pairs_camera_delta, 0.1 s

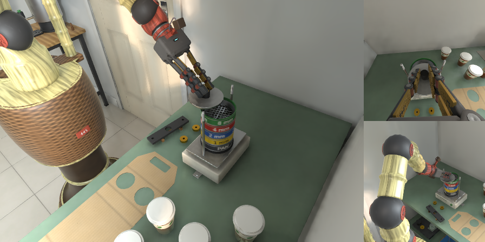R 64 -100 683, 61 79 1, -69 53 -49, 23. Base. Camera 675, -7 -72 -69

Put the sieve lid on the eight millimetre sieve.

position x=+25 y=+13 z=-16 rotation rx=-0.2 ry=+0.1 rz=-0.2 grip=-12 | base forward=+0 left=+0 turn_left=+0.0
